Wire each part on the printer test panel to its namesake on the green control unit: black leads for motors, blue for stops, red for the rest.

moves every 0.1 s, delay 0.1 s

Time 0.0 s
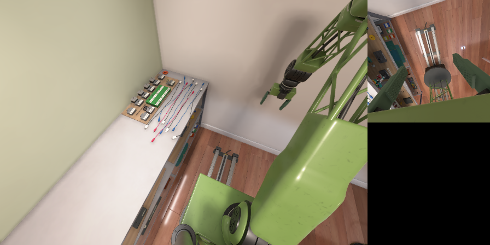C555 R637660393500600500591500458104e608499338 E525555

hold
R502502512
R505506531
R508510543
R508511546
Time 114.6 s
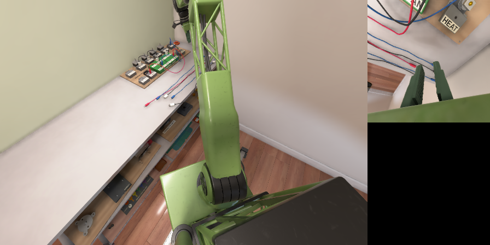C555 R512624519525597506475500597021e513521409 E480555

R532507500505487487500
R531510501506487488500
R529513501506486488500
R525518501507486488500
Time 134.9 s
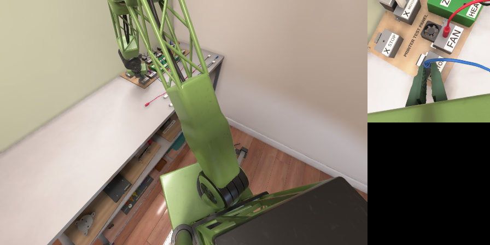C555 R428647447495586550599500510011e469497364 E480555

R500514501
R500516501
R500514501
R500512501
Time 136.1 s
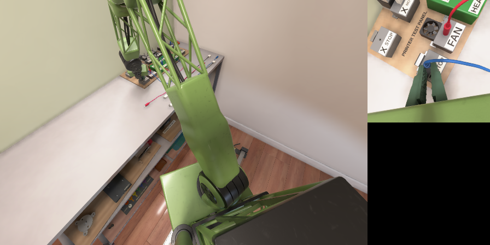C555 R428649447495587550600500510011e469498365 E480555

R500514500499500500500
R500517500497500499500
R499518501
R499518503
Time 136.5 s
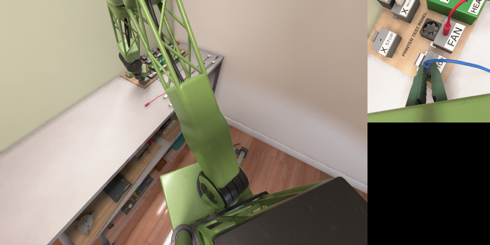C555 R428650448495586551600500510011e468498366 E480555

R500517503
R501515503
R501507501498500500500
R500499500499500500500
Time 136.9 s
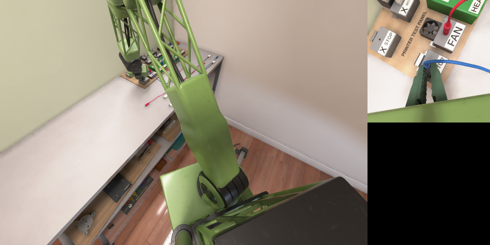C555 R428650448495586551600500510011e468498366 E480555

R500498500
R500497500
hold
hold
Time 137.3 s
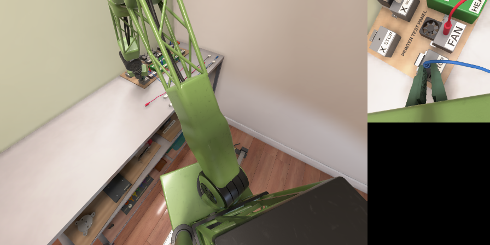C555 R428650447495587549600500510011e469498365 E480555

R500497500501500500510
hold
hold
hold
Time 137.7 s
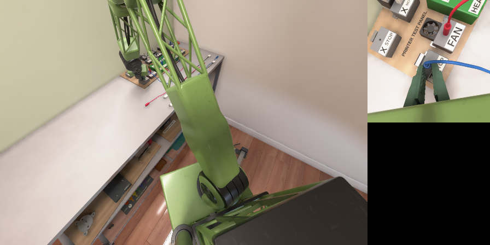C555 R428649447495587550600500510021e469497365 E480555

R500496497
R501485492
R502481491499501500500
R501487494496502499500
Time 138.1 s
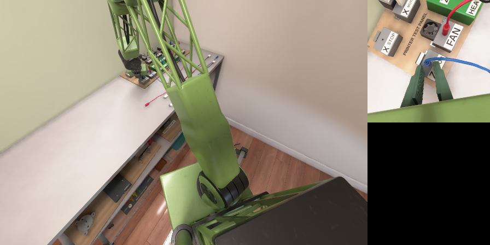C555 R428646446495586550600500510021e470495362 E480555

R500492497495502499500
R500493498494503500500
R501492497494503500500
R501491496493504500500
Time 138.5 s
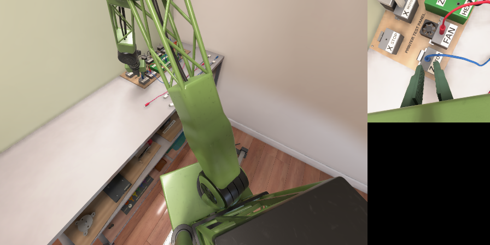C555 R428641444498590544600500506021e472492360 E480555

R501489495492504500500
R501488494491504500500
R503488492490505500500
R506485486487507500500
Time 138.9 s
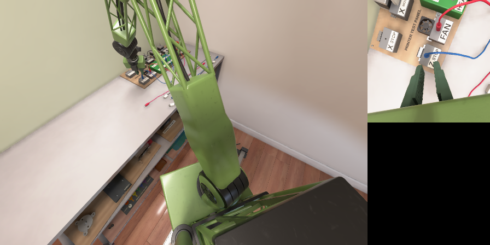C555 R429636442500594534600500501021e475491358 E480555

R508484479483508500500
R510487474482509501500
R512491472482509502500
R513494471482509503500
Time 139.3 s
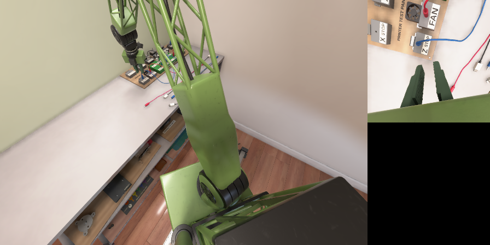C555 R432630433502599511599500489021e479488357 E480555

R514497471482509503500
R514499470483509504500
R514501471483509504500
R514502471483509505500
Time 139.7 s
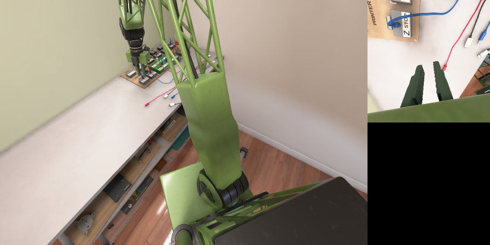C555 R438628420496599486597500476021e485486357 E480555

R513505472482509505500
R513506472483509506500
R512511473483509506500
R511516476483509507500
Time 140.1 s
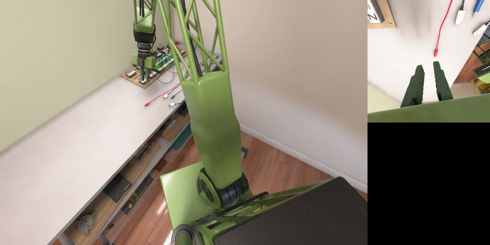C555 R443629408484592463593501463021e490487362 E480555

R509521481483509507500
R506524487484509508500
R502526492485509509500
R501526495485509509500
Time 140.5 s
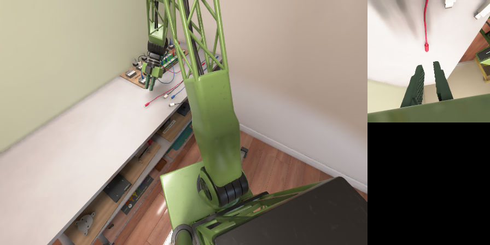C555 R446638399468577445587501450021e493494374 E480555

R500522497485508509500
R499517499487508509500
R499513500489507508500
R499508500492505506500
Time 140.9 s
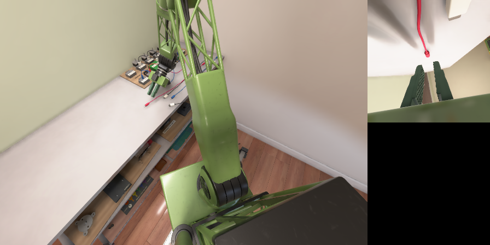C555 R446647398451559436580500439021e495507390 E480555

R499505500496503504500
R500502499
hold
hold
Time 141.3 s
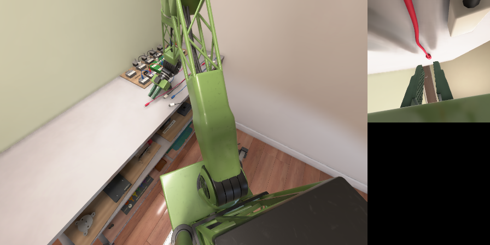C555 R446650398444550434576501435021e496512396 E480555

hold
R495502493499500500500
R489504486
R486505483
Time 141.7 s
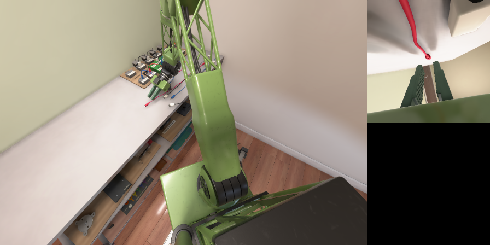C555 R444651396444550434576500435021e495512396 E480555

R487505484
R491508488
R495511493
R498510497
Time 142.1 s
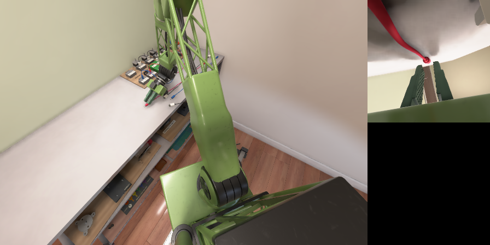C555 R440654390444550434576500435021e490513395 E480555

R499507499
hold
hold
hold
R500500500499500499479
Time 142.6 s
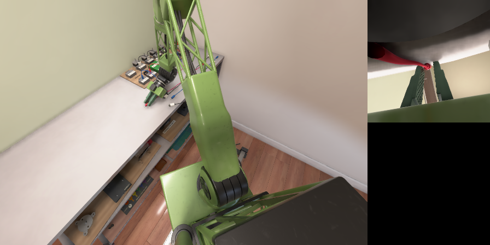C555 R439656389444550434576500435021e488515397 E480555

hold
R499500500500500500500
R500500500
hold
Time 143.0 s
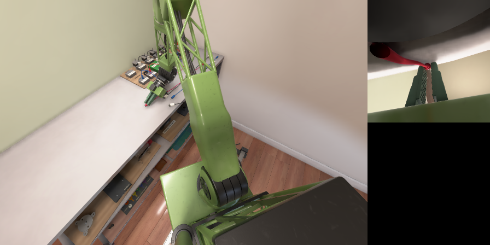C555 R439656389444550434576499435012e488515397 E480555

hold
R500494500502499498500
R500484501506497495500
R501471501510496493500
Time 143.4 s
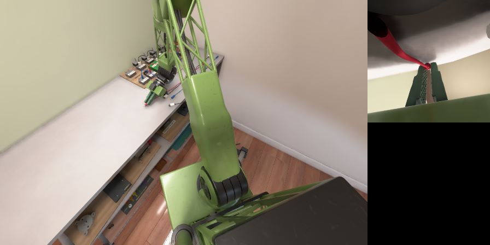C555 R439655389445551434577499436011e488514395 E480555

R502462503513496491500
R503458508514495490500
R503457516514495489500
R504462527514495490500
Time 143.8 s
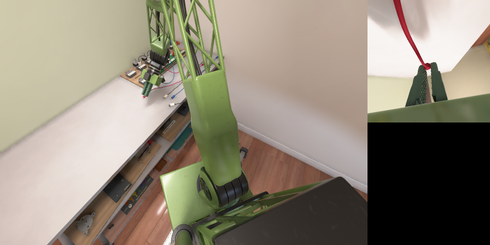C555 R440640391457569441581500441011e490496376 E480555

R505469536514495491500
R505479545515495490500
R506486549515495490500
R507491550515495491500
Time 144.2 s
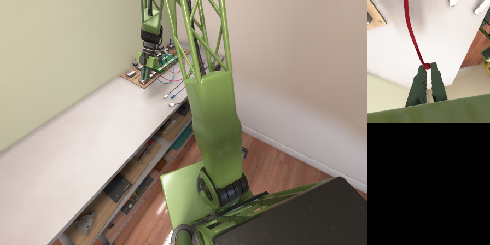C555 R443625409475587458585499448011e493487364 E480555

R507495552515495492500
R507498552516495492500
R507500553516495492500
R507502553516495492500
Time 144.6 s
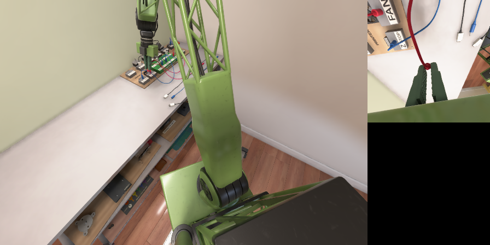C555 R446623432489597477589500454011e492488365 E480555

R507503553517495492500
R507506552517495493500
R507508552517495493500
R507511552517495493500
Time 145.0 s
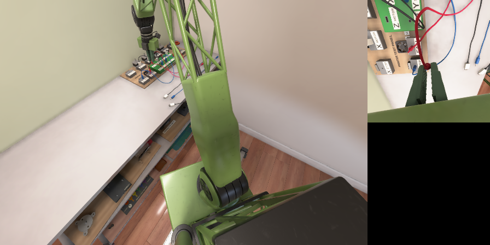C555 R448623452500600498592500460011e490492369 E480555

R506516550517495494500
R506523543517495494500
R505530531516495494500
R503531519515495495500
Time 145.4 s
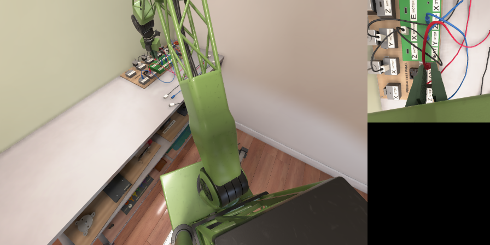C555 R452631475509596526595500468011e486498376 E480555

R501526509513496496500
R500521502512496497500
R500517500509497497500
R501511500506498498500
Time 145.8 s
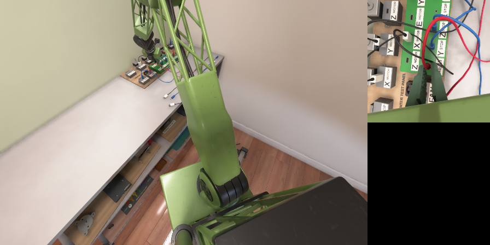C555 R452641479512589544597500474011e482502379 E480555

R501506500
R500503499
hold
hold
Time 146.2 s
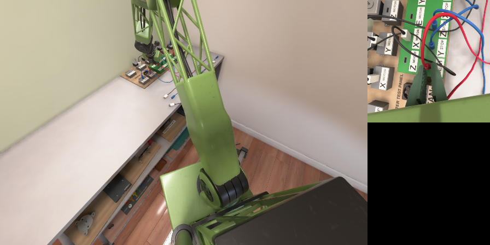C555 R452643479513587548597499475011e480503380 E480555

hold
R501503501501500500500
R501506501501500501500
R500507500501500501500
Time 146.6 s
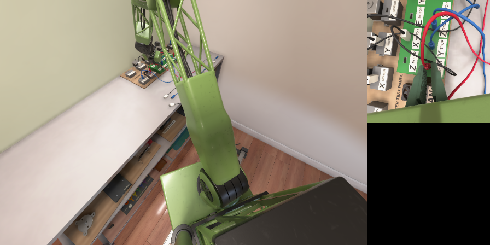C555 R452644479513587548597500475011e480503380 E480555

R500507500
R500509500
R501512501499500500500
R501514501
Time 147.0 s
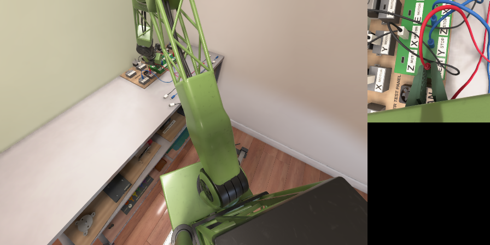C555 R452647479512586549597501475011e479504381 E480555

R501515502
hold
hold
R501508501
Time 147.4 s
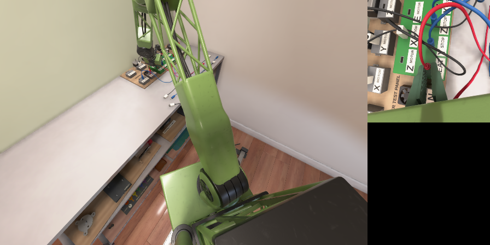C555 R452648479512586550597501475011e479505383 E480555

R500502500498500500500
R501501500
hold
hold
